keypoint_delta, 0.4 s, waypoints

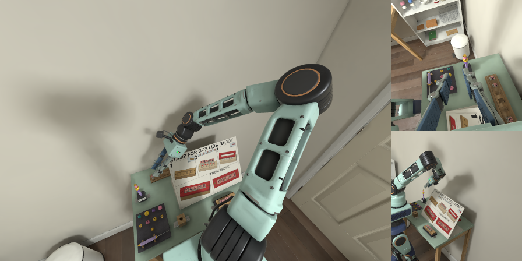R -182 519 354, -60 75 -28, -42 1 91, 30. Camera 786, 0 63 77, 100 0 0

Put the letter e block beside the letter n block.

R437533570499498501499497501
